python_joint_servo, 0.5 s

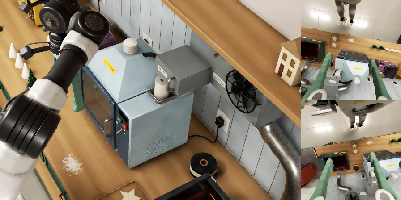R joints 170 19 -136 87 83 115 -57, 313 -167 743, 0 0 -100, 0 100 0, 124. L joints 168 2 -133 80 -84 75 142, 411 140 675, 0 0 -100, 0 100 0, 124. Torso joints 596. Camera -34 -1066 1650, 40 59 -70, 85 -53 4
right.servo_j([2.960, 0.325, -2.373, 1.511, 1.441, 2.010, -0.995])
right.gripper.move(0.124)
left.servo_j([2.924, 0.038, -2.322, 1.395, -1.460, 1.302, 2.471])
left.gripper.move(0.124)
torso.move(0.596)

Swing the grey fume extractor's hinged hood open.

right.servo_j([2.960, 0.327, -2.366, 1.494, 1.407, 2.013, -1.026])
left.servo_j([2.956, 0.039, -2.326, 1.397, -1.454, 1.305, 2.473])
torso.move(0.575)
